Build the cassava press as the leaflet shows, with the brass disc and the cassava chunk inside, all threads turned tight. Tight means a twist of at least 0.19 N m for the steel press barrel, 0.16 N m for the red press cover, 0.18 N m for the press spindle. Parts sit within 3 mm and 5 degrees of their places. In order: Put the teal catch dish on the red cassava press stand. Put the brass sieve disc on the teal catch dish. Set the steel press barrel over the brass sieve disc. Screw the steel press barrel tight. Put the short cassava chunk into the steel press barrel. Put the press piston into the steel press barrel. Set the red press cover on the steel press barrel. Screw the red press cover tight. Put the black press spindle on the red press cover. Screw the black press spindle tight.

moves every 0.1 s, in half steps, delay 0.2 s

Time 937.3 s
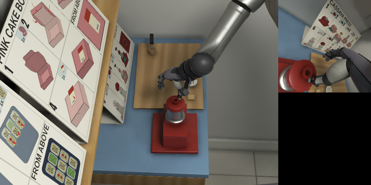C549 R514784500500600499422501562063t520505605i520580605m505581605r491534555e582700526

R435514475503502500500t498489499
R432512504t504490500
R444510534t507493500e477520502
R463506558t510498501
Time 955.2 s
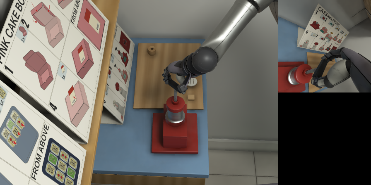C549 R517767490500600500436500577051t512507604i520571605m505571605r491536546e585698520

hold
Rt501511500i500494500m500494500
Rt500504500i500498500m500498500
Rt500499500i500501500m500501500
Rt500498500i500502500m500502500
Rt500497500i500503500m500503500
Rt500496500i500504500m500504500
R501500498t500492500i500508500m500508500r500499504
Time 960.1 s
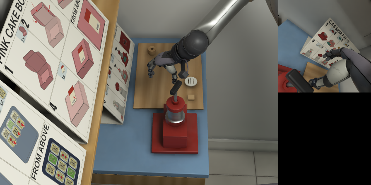C549 R508768501500600500410500543066t514502605i520580605m506581605r491534556e586701537

R501500442500490500500t500496499
R480500445500490500500t501495499
R464500455500488500500t503496500
R450500472500488500500
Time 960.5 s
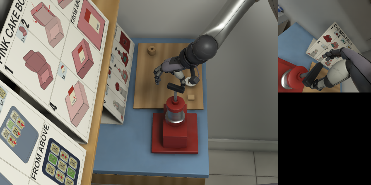C549 R513769493500600500407500536068t509500604i520580605m506581605r491534556e586700535

R446500490500488500500t504500501
R451502512500488500500t504503501
R460502529500488500500t503504501
R477500543499488502500t502505501
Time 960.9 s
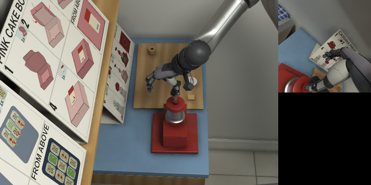C549 R506769488500600500405500530075t511493604i520580605m506581605r491534556e581703531

R495500547499490502500t500505501
R516500544500488500500t498505500
R533500535500488500500t497504500
R546500520502488501500t496502500
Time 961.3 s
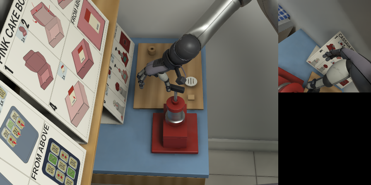C549 R500769493500600500403500523071t516497605i520580605m506581605r491534556e579705536

R553500502500488500500t496499500e537488525
R552500481500488500500t496498500e529486509
R543500463500488500500t497496499e517488496
R529500449500488500500t498495499
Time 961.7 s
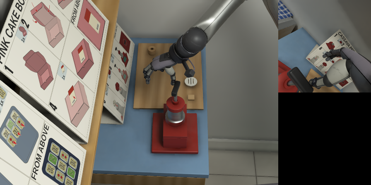C549 R505769498500600500402500517066t514502605i520580605m506581605r491534556e584705543

R511500442500488500500t500495499
R491500441500488500500t502496499
R472500449500488500500t503497500
R457500464500488500500t504499500
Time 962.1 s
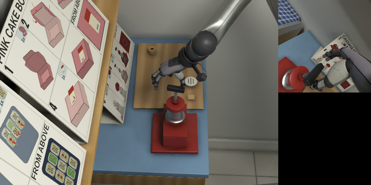C549 R512770491500600500400500509069t509499604i520580605m506581605r491534556e586703542

R448500481500490500500t504500501
R449500502500490500500t504502501
R455500520500490500500t503504501
R469502537500488500500t501505501
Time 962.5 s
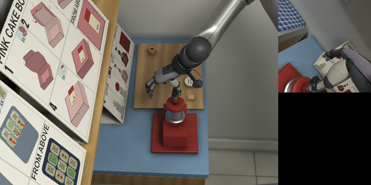C549 R507770485500600500400500503074t511494603i520580605m506581605r491534556e580705537

R487502547500488500500t499505501
R507500548500488500500t498505501
R525500542500488500500t497503500
R542500527502488501500t496502500
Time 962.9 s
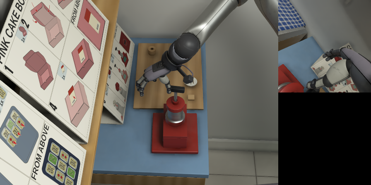C549 R500770489500600500400500496071t516497605i520580605m506581605r491534556e578709541

R554500510502488501500t496499499
R556500489500488500500t496497499
R550500471500488500500
R535500454500488500500t499495499
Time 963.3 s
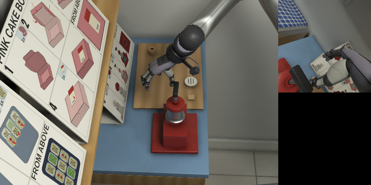C549 R505770495500600500401500489065t513503605i520580605m506581605r491534556e582710549

R523498447500488500500e496486476
R513498456t502496500
Rt503497500
Rt504499501
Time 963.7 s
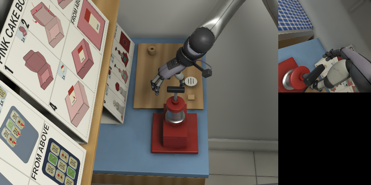C549 R512771490500600500402500481069t509499604i520580605m506581605r491534556e584708549

R500500497t504500501
Rt504502501
R500500497t503501501i499496500m500496500
R503500503t502501500i499488500m500488500
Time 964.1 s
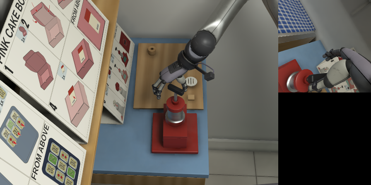C549 R513770487500600500402500480073t510495604i520580605m506581605r491534556e584708547

R504500508t501501500
R507498511i500494500
R509498508t500508501i500501500m500500499r500500499
R512498505t500514501i500498500m500498499r500500498
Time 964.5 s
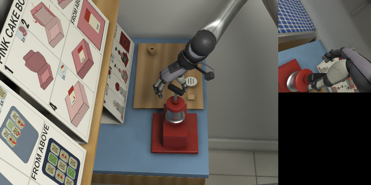C549 R513771487500600500402500480063t513496604i520571605m506571605r491534556e584708548

R512500502t500507500i500496500m500496500r501500500
R512500502t500509500r500500501
R512498502t500507499
R512498502t500503500i500497500m500498500r499500500
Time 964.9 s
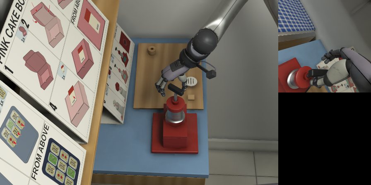C549 R515771489500600500402500480050t513506605i520568605m506568605r492534554e585708549

R510498500500502500500i500499500m499500500
R508500499500514500500t500501500i500499500m500499500
R504500498500528500500t500508499i500497499m500497499r501500499
R500498497500546500500t500502500i500499500m500499500r501500500
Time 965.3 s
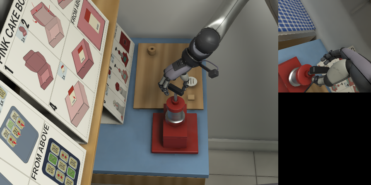C549 R516771490500600500402500480042t513510605i520565606m505565605r491534555e587708550

R498498496500558500500t500501500i500501500m500501500
R498498499500566500500r500500501
R498500499502568501500m500502500
R500498497502568501500
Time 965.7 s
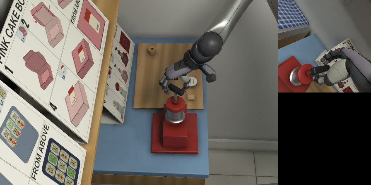C549 R516771490500600500400500502038t512513605i520564605m505564605r492534555e587704544

R500498497502568501500e492480421
R500500497500570500500
R498500499500570500500t503501500
R498498499500570500500
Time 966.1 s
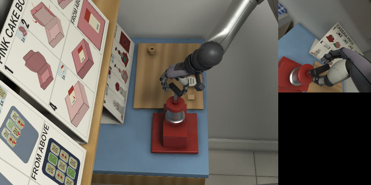C549 R516770490500600500409500541041t511512605i520565605m506567605r492534556e586699532

R500498500501570498500t504501500
R500500500501568498500t505502500
R500500500500566500500t506502500m499498501
R500498500500554500500t507502500
